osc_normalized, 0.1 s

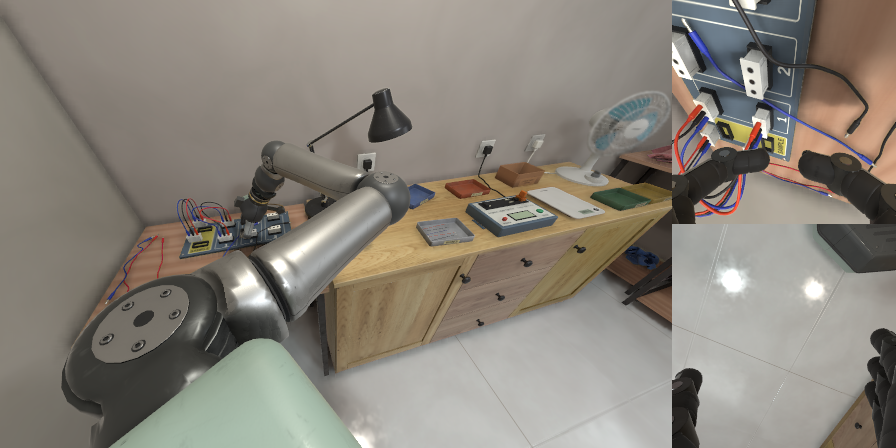R 322 -411 -6, 0 0 -100, 0 100 0, 126, tips 0 -75 145, 23 74 147, 0 74 147, -23 74 147. L 298 680 88, -33 47 -82, -50 -82 -27, 20, tips 0 19 129, 23 -102 129, 0 -18 131, -23 -102 129. Base. Head 45 38. Camera 114 60 550, 55 56 -62, 71 -71 0

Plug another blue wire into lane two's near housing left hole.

[0.000, 0.000, 0.000, 0.000, 0.000, 0.000, -1.00, 0.000, 0.000, 0.000, 0.000, 0.000, 0.000, 0.000, 0.000, 0.000, 0.000, 0.000, 0.000, -0.046, -0.007, 0.014, 0.058, -0.071, 0.279, 0.72, 0.000, 0.000, 0.000, 0.000, 0.000, 0.000, 0.000, 0.006, -0.003, 0.000, 0.000, 0.000, 0.000, 0.000, 0.000, 0.000, 0.000]
